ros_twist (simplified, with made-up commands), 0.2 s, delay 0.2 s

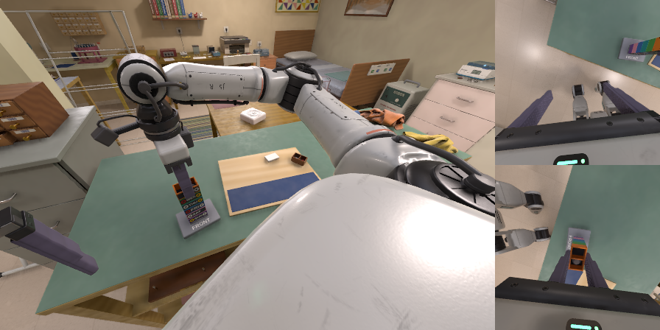R 426 -160 160, 0 0 -100, 96 -27 0, 35. L 350 106 225, 0 0 -100, 0 -100 0, 128. Base. Head -48 43. Camera 125 -62 496, 48 -54 -68, -75 -66 0

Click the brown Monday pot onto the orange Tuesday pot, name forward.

right_twist: {linear: {x: 0.000, y: 0.000, z: 0.019}, angular: {x: 0.00, y: 0.00, z: 0.00}}
right_gripper: {position: 0.070}
left_twist: {linear: {x: 0.000, y: 0.000, z: 0.000}, angular: {x: 0.00, y: 0.00, z: 0.00}}
left_gripper: {position: 0.128}
cmd_vel: {linear: {x: 0.000, y: 0.000}, angular: {z: 0.00}}
head: {pan: 0.00, tilt: 0.00}
